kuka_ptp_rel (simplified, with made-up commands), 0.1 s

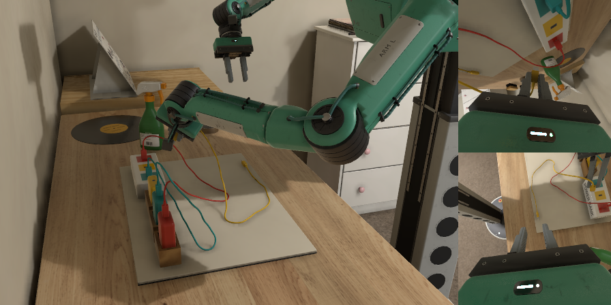R joints 52 73 -74 122 -81 57 -60, 419 -245 252, -7 57 -82, 99 13 1, 34. L joints 41 16 -59 78 74 -52 94, 614 -78 145, 10 -74 -67, 81 -33 48, 15. Torso joints 785. Base. Camera 639 1071 591, -13 -91 -40, -99 15 0

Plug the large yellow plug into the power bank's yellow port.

L: PTP_REL {A1 -0.16, A2 -1.09, A3 1.54, A4 -2.73, A5 0.95, A6 -0.57, A7 6.00}
L: GRIP(0.0)
